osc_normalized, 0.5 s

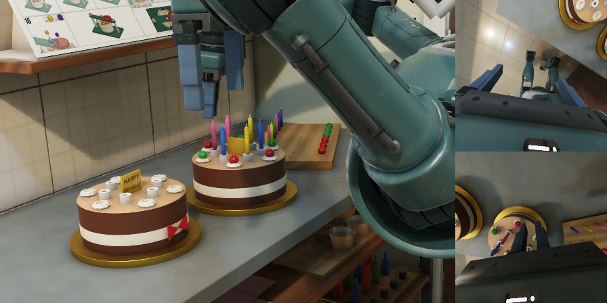R 532 -290 154, 14 3 -99, 17 -98 0, 17. L 307 173 287, 0 0 -100, 0 -100 0, 110. Base. Camera -16 891 427, 39 -88 -27, -92 -38 -6

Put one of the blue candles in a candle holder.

[-0.255, -0.636, -0.278, 0.000, 0.000, 0.000, 0.68, 0.000, 0.000, 0.000, 0.000, 0.000, 0.000, -1.00, 0.000, 0.000, 0.000]
